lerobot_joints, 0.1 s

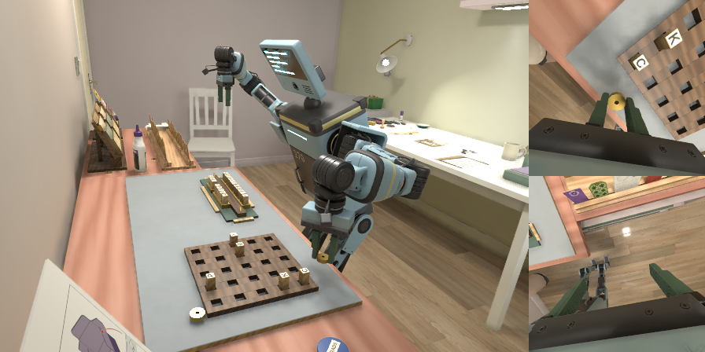R joints 168 62 -105 105 -55 116 -132, 365 -350 1258, 0 0 -100, 0 -100 0, 110. L joints 127 84 -90 76 -92 103 32, 413 651 1049, 0 1 -100, 64 -77 0, 29. Torso joints 436. Base. Camera 836 1257 1509, -37 -86 -35, -92 38 4
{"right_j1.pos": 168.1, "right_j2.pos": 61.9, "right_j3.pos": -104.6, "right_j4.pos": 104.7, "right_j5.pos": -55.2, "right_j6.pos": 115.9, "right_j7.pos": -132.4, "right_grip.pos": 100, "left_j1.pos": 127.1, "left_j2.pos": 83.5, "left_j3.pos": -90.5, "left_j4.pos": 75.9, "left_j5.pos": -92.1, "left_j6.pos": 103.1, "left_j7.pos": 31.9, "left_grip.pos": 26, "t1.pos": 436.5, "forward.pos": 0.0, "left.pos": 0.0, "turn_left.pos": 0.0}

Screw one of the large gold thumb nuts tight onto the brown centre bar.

{"right_j1.pos": 168.1, "right_j2.pos": 61.9, "right_j3.pos": -104.6, "right_j4.pos": 104.7, "right_j5.pos": -55.2, "right_j6.pos": 115.9, "right_j7.pos": -132.4, "right_grip.pos": 100, "left_j1.pos": 126.9, "left_j2.pos": 82.2, "left_j3.pos": -88.9, "left_j4.pos": 81.5, "left_j5.pos": -90.3, "left_j6.pos": 104.8, "left_j7.pos": 47.1, "left_grip.pos": 0, "t1.pos": 436.5, "forward.pos": 0.0, "left.pos": 0.0, "turn_left.pos": 0.0}
